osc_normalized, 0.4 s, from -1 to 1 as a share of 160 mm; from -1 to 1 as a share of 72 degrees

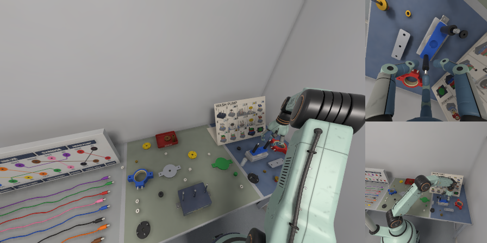R 352 -474 136, -1 -1 -100, 100 -1 -1, 34, tips 0 -25 146, 22 13 147, -22 13 147. Base. Camera 53 182 700, 73 -24 -64, -32 -95 0

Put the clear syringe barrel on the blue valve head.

[-0.035, 0.221, 0.387, 0.000, 0.000, 0.000, 0.34, 0.000, 0.000, 0.000, 0.000, 0.000, 0.000, 0.000, 0.000, 0.000, 0.000, 0.000, 0.000]
